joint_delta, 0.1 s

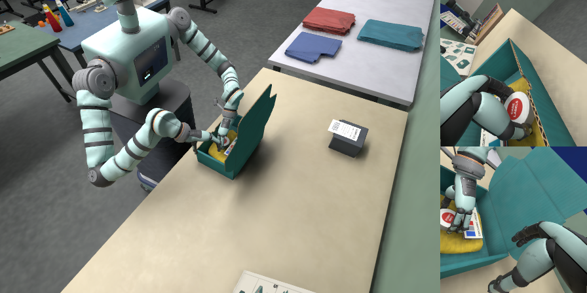R joints 29 45 -9 133 78 -100 45, 459 -193 938, 17 4 -98, 82 54 16, 70, tips 13 -2 105, 18 81 105, 4 81 105. L joints 49 20 -43 97 81 -86 6, 443 -45 815, 0 -1 -100, -17 99 0, 49, tips 13 -12 104, 18 -75 107, 3 -73 105. Torso joints 217. Base. Camera 750 -586 1579, -32 52 -79, 88 47 -4

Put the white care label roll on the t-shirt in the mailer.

R500499500498500501499501t500500500i500500500m500500500 L496497498493494507491485t499483497i500504501m501514497 B500500500
